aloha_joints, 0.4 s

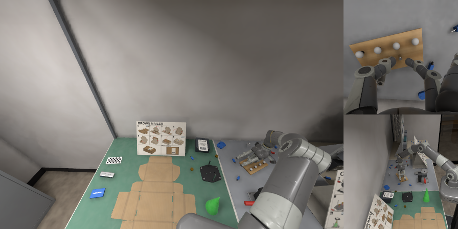R joints 33 65 12 64 -27 65 -154, 675 -300 58, -3 6 -100, -41 91 7, 21, tips 0 -24 176, 30 124 157, 0 21 178, -30 124 157. Torso joints 849. Base. Camera 23 181 911, 75 22 -62, 28 -96 0
[0.579, 1.134, 0.202, 1.112, -0.480, 1.134, -2.690, 0.14, 0.000, -0.024, 0.176, 0.030, 0.124, 0.157, 0.000, 0.021, 0.178, -0.030, 0.124, 0.157, 0.849, 0.000, 0.000, 0.000]

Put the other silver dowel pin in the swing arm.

[0.578, 1.162, 0.202, 1.104, -0.477, 1.108, -2.680, 0.14, 0.000, -0.023, 0.176, 0.030, 0.124, 0.158, 0.000, 0.021, 0.178, -0.030, 0.124, 0.158, 0.849, 0.000, 0.000, 0.000]
